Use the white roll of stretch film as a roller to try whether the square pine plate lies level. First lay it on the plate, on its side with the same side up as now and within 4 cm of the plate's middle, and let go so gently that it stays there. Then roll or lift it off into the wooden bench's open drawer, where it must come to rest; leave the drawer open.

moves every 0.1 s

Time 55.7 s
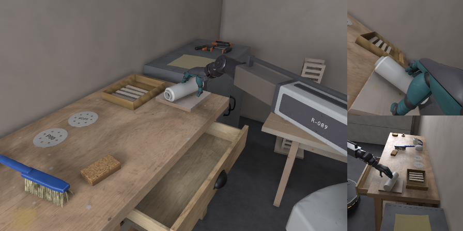C531 R520625520478594525437467570089t515495622i521600620m504600623r488601620l471599600e563588469

R506501494
R504500497
R503500499
R502500500
hold
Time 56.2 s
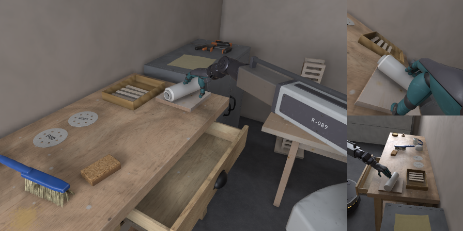C531 R522626518478594524436467570089t515495622i521600620m504600623r488601620l471599600e565588467

hold
R501499500
R501498500
R501497500
R500495501
R500488503
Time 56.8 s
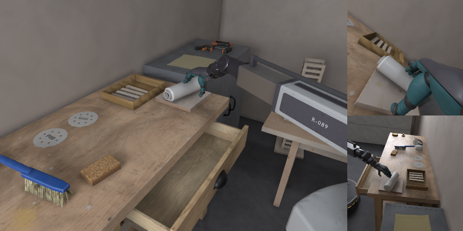C531 R522624518478595524436467570089t515495622i521600620m504600623r488601620l471599600e565587467

R498482506
R494480512
R491481518
R492485518
R494489514
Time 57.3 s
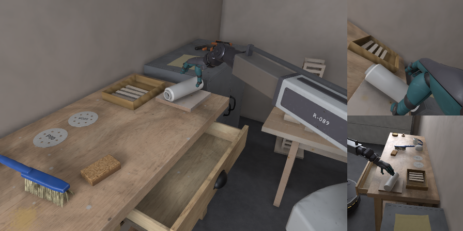C531 R518615525478595524436468570089t515495622i521600620m504600623r488601620l471599600e561579473

R497495507
hold
hold
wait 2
Re500500501
Re500499501
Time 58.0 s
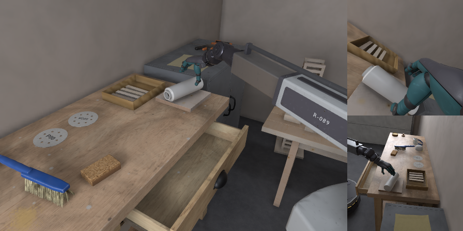C531 R518614526478595524436467570089t515495622i521600620m504600623r488601620l471599600e560578475

Re500498500
R501501501e500498500
Re500498500
Re500498500
Re500497500
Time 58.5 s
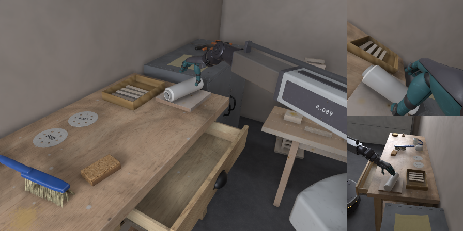C531 R518614526478595524436467570089t515495622i521600620m504600623r488601620l471599600e560577475

Re500497500
R501500500e500498500
R501499500e501498499
Re500498500
hold
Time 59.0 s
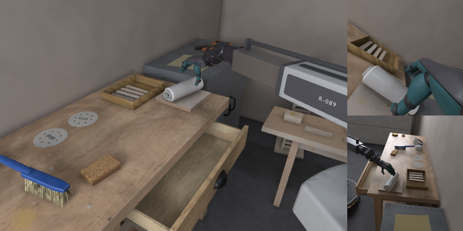C531 R518614526478594524436467570089t515495622i521600620m504600623r488601620l471599600e560575475

R501499501
hold
hold
hold
R497507505t500503501m500499500r500498500l500498501
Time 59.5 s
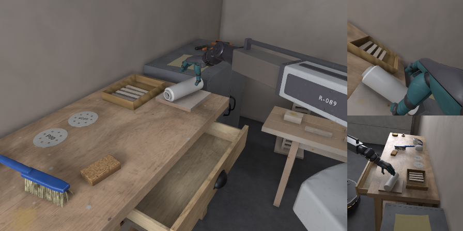C531 R518614526478595524436467570089t515495622i521600620m504600623r488601620l471599600e560575475

R493516510t500503500i500499500m500497499r500497500
R492524511t500502500
R493529509t500502500i500497501m500497500r500497500l501498501
R495526508t500504500i500495502m500496500r500496500
R496521506i500495501l500497501
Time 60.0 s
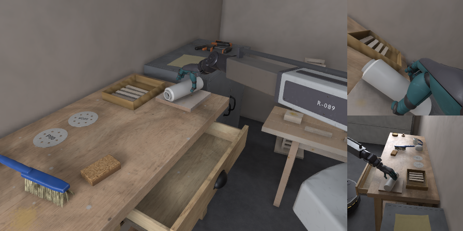C531 R513626531478595524436467570081t515500622i521596621m504595623r488596620l472596602e556586480

R497516504
R498512503
R500506502l501498501
Rl501498501
hold
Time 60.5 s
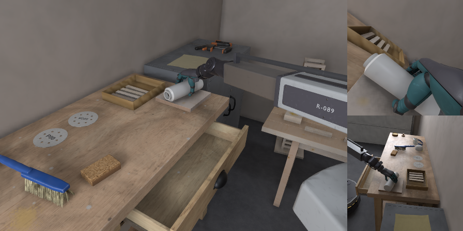C531 R512632532478595524436467570076t515502622i521593622m504593623r488594620l472592603e555590481

Rt500503500i500489501m500496500r500497500l500503499
R501500501t500505500i500487501m500495500r500496500l500501500
Ri500488501m500495500r500496500l500499501
Rt500502500i500497500m500495500r500496500l500497501
Rt500499500m500495500r500496500l500496501
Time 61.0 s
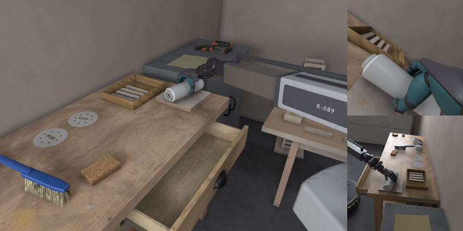C531 R512632532478594524436467570066t515505622i521584623m504587623r488589620l472591603e555590481

Rm500495500r500496500
Rm500495500r500496500l500501500
Rt500505500i500495500m500499500r500495500
Rt500518499i500489500m500497499r500493500l500498501
Rt501529496i500483499m500494499r500493500l500494502
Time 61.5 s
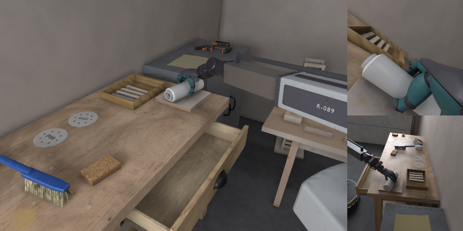C531 R512632532478595524436467570062t516506622i521583623m504584623r488583620l472589604e555591481

Rt501532495i499481499m500491499r500496500l500491503
Rt501532494i499478498m500489499l500491502
Rl500492502
hold
Rt501532493l500501500
R501494501l501499500
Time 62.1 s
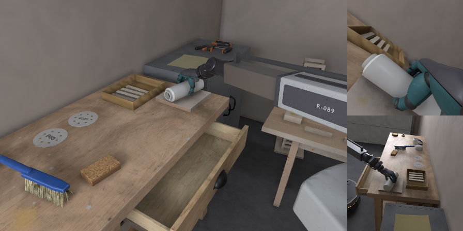C531 R512632532478595524436467570061t516507623i521583623m504583623r487583620l472580607e555590481

R501485501
R501479500
R501479500t499532493i500477498l500501500
R501484500
hold
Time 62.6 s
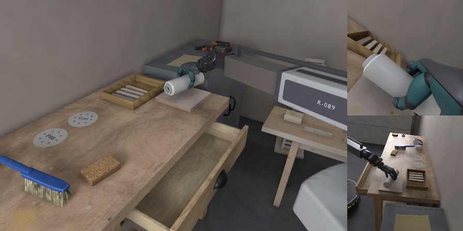C531 R512623532478595524436467570061t516507623i521583623m504584623r487583620l472581606e555583481

hold
R501499501l500498500
hold
R504499496499500500500t499532493l500499500
R509499487498499499500l500497501
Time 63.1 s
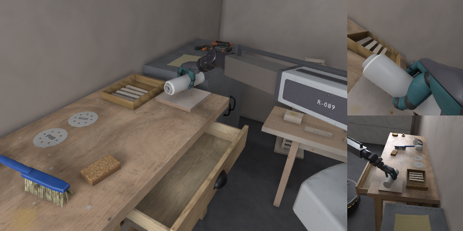C531 R513623532478595524436468570061t516507623i521583623m504584623r487583620l472581606e555583481

R515499476497497497500
R520499465496495496500t498532493l500501500
R524500459496495495500l500499500
R526500456496495495500
R526500456495494495500
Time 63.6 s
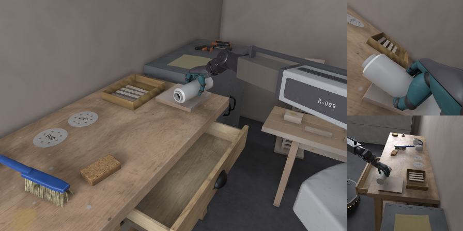C531 R523623513484597517429477567061t516507623i521583623m504584623r487584620l472581607e565580466

R526500456495494494500m501489498l501501500
R526500455495494494500
R526500455494494495500
R526500456494494495500t499531493l500499500
R526500456495494494500
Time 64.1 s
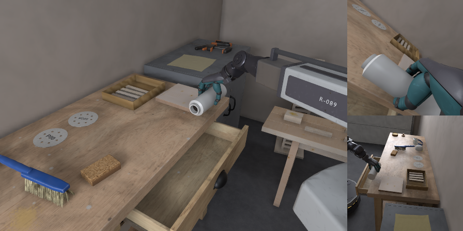C531 R537624488492599507421489560061t515508623i521583623m504584623r488584620l473582606e576576449

R525503457495495494500
R524507459495495495500l499502500
R519516468497496498500
R511529483500497502500
R505537494502499504500
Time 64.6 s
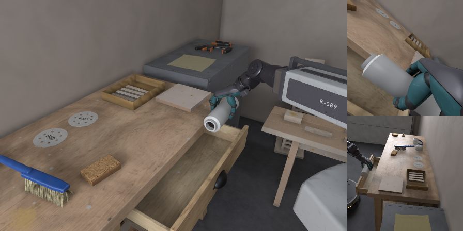C531 R547631470496600502416495554061t515508623i521583623m504584623r488584620l472584606e585580434

R502539499503500505500t500531493l500498500
R502537500503500505500
R502536500503500505500l501500500
R502531500503500504500t501531493l500502500
R502522500502500503500
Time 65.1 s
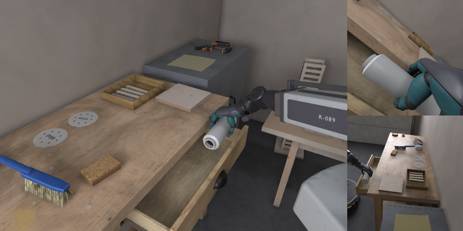C531 R547651469487599508417485553061t515508623i521583623m504584623r488584620l472583606e588599432

R501513500501500502500
Rl500499500
hold
hold
R500506501l500502499
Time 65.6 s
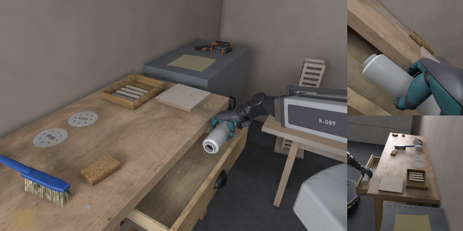C531 R547655469485598509417483553061t515508623i521583623m504584623r488584620l472583606e589602431

R500513501501500501500
R500517502l500504499
R500516502501500501500l500506499
R499516502501500501500
R498516502501500502500
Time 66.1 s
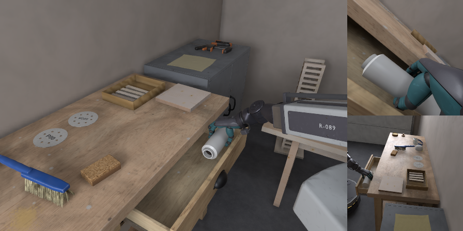C531 R547663470484598511417480553061t515508623i521583623m504584623r488584620l472590604e589610432

R497516502
R497515503501500501500t501531493m500489498l500499500
R497516503501500501500
R496515504501500502500
R496514504t501531493r501495500l500503499
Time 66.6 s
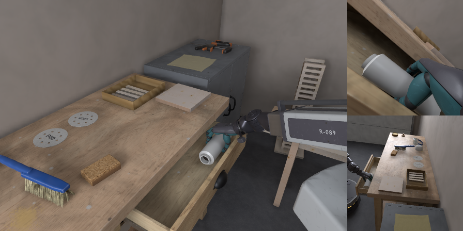C531 R544672471481597512418477552061t515508623i521583623m504584623r488584620l472589604e588619433

R497513503501501501500l500504499
R497509503
R497506502500500501500
R499503502
Rl500499501
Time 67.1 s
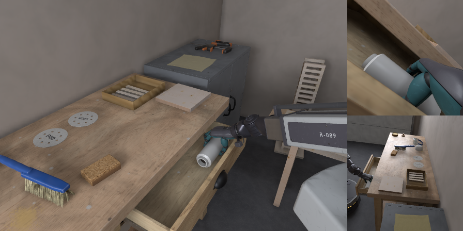C531 R543676472479597513419476553061t515508623i521583623m504584623r488584620l472593603e586623434

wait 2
R500503501t500516498i499488500m500494499r500498500
Rt500500501i500501500m500501500r500501500l500501500
Rt500499500
Rl500502499
Rt500500499i500501500m500501500r500501500
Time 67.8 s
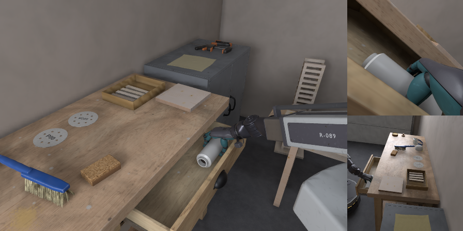C531 R543677472479597513419476553065t515505623i521585623m504585623r488585620l472594602e586624434

Rm500502500r500502500l500502499
Rt500496500i500505500m500505500r500505500l500504498
Rt500498500i500504500r500504500l500502499
Rt500500499
Rt500502500l500499501
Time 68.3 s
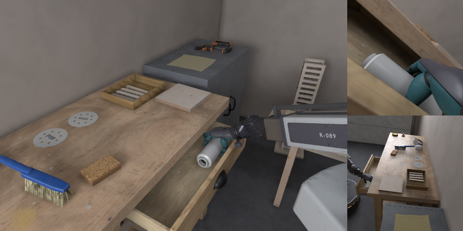C531 R543677472479597513419476553071t515504622i521590623m504590623r488590620l472596601e586624434

R502497500t500502500l500498501
R504491499500500499500
R505487498499500499500t500502500l500498501
R505486498499500499500l500498501
R504485498499500499500
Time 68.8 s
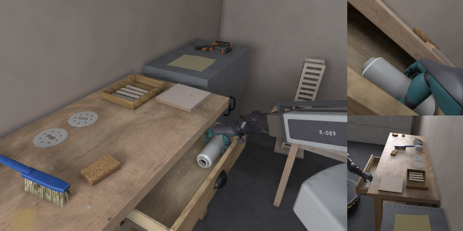C531 R545672471481597512418477553069t515505622i521590623m504589623r488590620l473593603e587619433

R504484498499500499500l500498501
R503482499499500499500l500498501
R503480499499500498500l500498501
R504479499499500498500t499498500
R504479499499500498500
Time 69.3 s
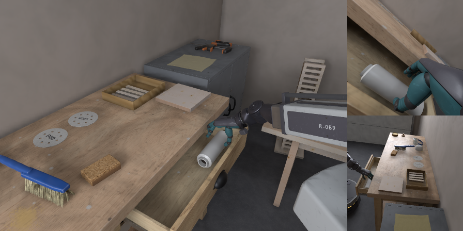C531 R546661470484598511418481553069t515506622i521590623m504590623r488590620l473591604e588609432

R503477499498500498500t500499500
R502473500498500498500
R501469500498499497500t500496500i500503500m500503500r499504499l499503499
R500463501497499496500t500493500i500506499m500507500r499507499l499505498
R500458502496500495500t500490500i500509498m500510500r500507500l499507497
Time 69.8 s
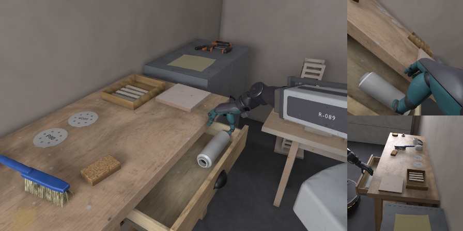C531 R547644470490599506416488554079t515500622i521594622m504595623r487595619l472594602e587594432

R500457502496500494500t500489500i500510498m500511500r500509500l500507496
R500459502497500495500t500491500i500508498m500509500r500507501l500506497
R500462502497500496500
R500468501497500496500
R500477501498500497500r500502499
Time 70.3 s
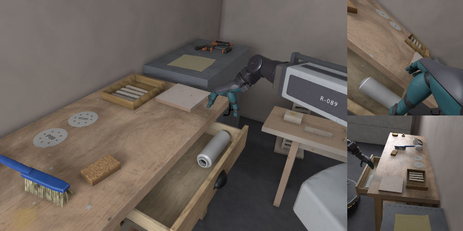C531 R547624469499600501416499554093t515490622i522603619m504605623r487603620l472601599e584575434

R500486501
hold
hold
hold
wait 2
R500500502
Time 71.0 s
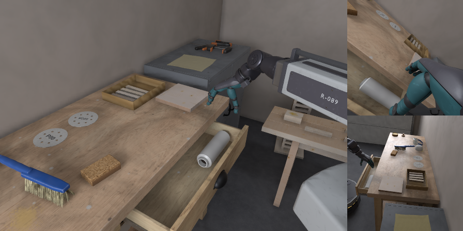C531 R547622470499600501416499554093t515490622i522603619m504605623r487605619l472601599e583572435

hold
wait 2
R501501501
hold
R501500501
hold
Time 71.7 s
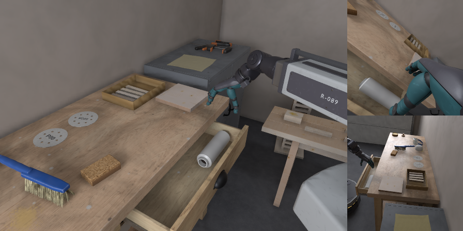C531 R547622470499600501416499554093t515490622i522603619m504605623r487605619l472601599e583572435

hold
hold
hold
hold
hold
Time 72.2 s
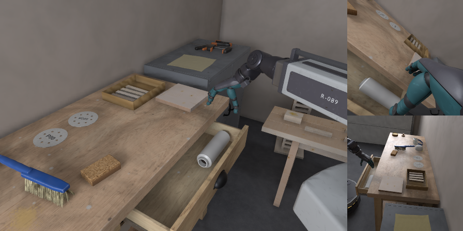C531 R547622470499600501416499554093t515490622i522603619m504605623r487605619l472601599e583572435

done
